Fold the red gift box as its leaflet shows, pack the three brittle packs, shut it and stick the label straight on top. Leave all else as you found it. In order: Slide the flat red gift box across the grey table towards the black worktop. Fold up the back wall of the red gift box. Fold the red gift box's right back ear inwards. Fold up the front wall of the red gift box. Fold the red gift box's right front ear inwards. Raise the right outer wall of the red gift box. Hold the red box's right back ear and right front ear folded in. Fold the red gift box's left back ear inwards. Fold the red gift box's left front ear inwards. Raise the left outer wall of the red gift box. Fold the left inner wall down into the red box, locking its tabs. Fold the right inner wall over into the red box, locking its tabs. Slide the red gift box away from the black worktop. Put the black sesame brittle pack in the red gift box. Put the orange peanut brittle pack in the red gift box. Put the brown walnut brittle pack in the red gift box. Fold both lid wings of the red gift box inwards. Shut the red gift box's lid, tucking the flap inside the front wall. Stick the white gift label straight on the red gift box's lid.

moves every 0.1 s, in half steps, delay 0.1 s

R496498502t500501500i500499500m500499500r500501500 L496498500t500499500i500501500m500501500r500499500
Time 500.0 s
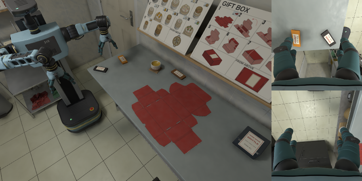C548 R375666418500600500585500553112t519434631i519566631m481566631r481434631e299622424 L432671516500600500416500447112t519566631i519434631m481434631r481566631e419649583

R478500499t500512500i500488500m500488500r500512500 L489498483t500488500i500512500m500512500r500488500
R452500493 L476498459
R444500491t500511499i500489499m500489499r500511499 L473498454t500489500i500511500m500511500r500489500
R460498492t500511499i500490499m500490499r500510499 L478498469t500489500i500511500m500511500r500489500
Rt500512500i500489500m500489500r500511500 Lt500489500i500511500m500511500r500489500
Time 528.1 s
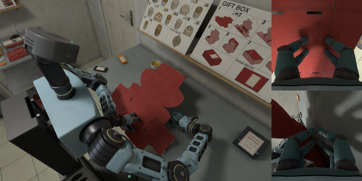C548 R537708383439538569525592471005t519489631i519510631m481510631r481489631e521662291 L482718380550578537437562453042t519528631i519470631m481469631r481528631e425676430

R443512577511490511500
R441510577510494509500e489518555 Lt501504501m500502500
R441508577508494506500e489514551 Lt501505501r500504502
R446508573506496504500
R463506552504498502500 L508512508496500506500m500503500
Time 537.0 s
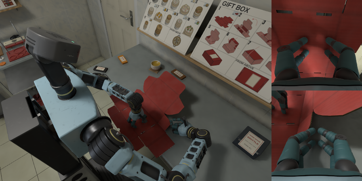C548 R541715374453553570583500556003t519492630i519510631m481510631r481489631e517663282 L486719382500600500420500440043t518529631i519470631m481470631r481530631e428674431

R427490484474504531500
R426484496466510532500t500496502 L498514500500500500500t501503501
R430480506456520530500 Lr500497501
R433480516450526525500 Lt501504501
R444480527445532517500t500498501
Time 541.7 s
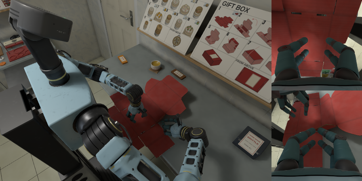C548 R525694362449558563581510557004t519490631i519510631m481510631r481489631e515635267 L486704383500600500422500438043t518530631i519470631m481470632r481529631e427657431

R434516492495458446500 L493504544500428498500
R434518492495456446500 L493506546500428498500
R434518492495456446500 L495506544500428500500
R432518492493456446500 L495508544500428500500
R430518492493456446500 L498510542502428500500
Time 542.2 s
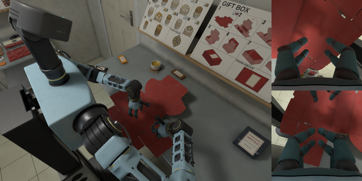C548 R512699360459579546558484580004t519490631i519510631m481510631r481489631e515632264 L485705392500600499464499407045t518530631i519470631m481470632r481530631e420660432

R428518494493454446500 L502514538502430500500e482510497
R428520496493454448500 L506520536502430500500e488510493
R426520500493454448500 L512528531500430500500e493510488
R424520500491454449500 L518534529500428498500
R422520501491454449500 L525540523500428498500
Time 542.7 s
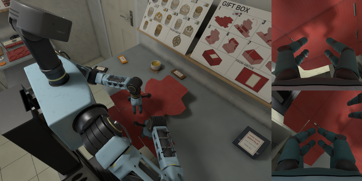C548 R497704358482593531518472594004t519490631i519510631m481510631r481489631e514636267 L486708400500600499517500402045t518530631i519470631m481470632r481530631e416663430

R422520501491452449500 L525542521502434498500
R422522501491452447500 L517530513502454500500
R420522501491452447500 L508514506
R420522499493454448500
R422524497497454450500
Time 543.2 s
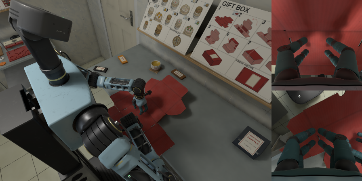C548 R482709358509597523474480594004t519490631i519510631m481510631r481489631e510651277 L491716404499600500556500417045t518530631i519470631m481470632r481530631e417665425

R430530490503454450500 L498500500500500498500
R439536482511454451500e473530518
R449540475521454453500
R458542470531454456500
R466546466536456460500
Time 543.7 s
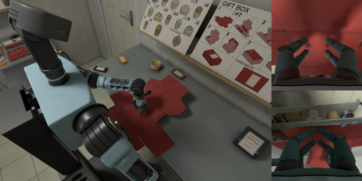C548 R468716356536587534439494579004t519490631i519510631m481510631r481489631e502660284 L491716404500600500557500418045t518530631i519470631m481470632r481530631e417665425

R470548462540456462500
R474548460542456466500
R476550461544456466500
R482554467546458467500
R487562479548462467500e467524510
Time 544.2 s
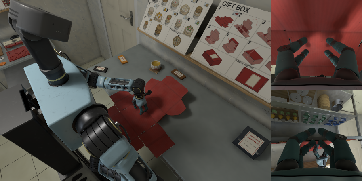C548 R462725349540560569415496553004t519490631i519510631m481510631r481489631e500660278 L491716404500600500557500418045t518530631i519470631m481470632r481530631e417665425

R498572508552472467500
R508578533554484473500
R510556537539492482500
R507528522
hold
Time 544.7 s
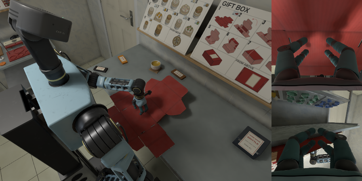C548 R461739351534519592406500535004t519490631i519510631m481510631r481489631e488669287 L491716404500600500557500418045t518530631i519470631m481470632r481530631e417665425

L498498498
hold
R500500498500502500500
hold
R503500512 L498504502
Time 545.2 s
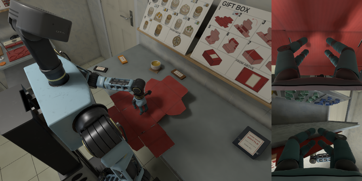C548 R462740352534517592406500535004t519490631i519510631m481510631r481489631e487669288 L491716404500600500557500418045t518530631i519470631m481470632r481530631e417665425

R510500537 L498514502
R517500559 L496524504
R520498571 L496528506
R515486559498500500500 L496524504
R506466536496500502500 L496514502
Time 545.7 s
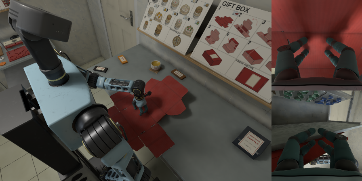C548 R464740360535517592407500535004t519490631i519510631m481510631r481489631e487670291 L491719405500600500557500418045t518530631i519470631m481470632r481530631e417666425

R495446514492498504500 Lm500499500
R492432500488498505500
R494426496482500507500e552464463 Li500499500m500498500
R502424498475500509500
R514424507469500510500r500501500 Lr500501501
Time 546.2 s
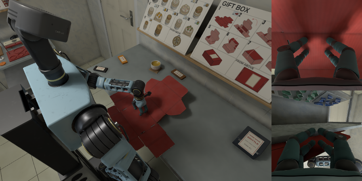C548 R464729364534525591406500535004t519490631i519510631m481510631r481489631e496665287 L490719405500600500557500418045t518531631i519470631m481470631r481530631e416666425

R525428515465500512500 Lt501500500m500498501
R537436526463500512500 Lr500502501
R546446533463500512500 Lm500498502
R554458541463500512500e550460509
R557470547463500514500r500496501 Lt499500500m500498502r500502502
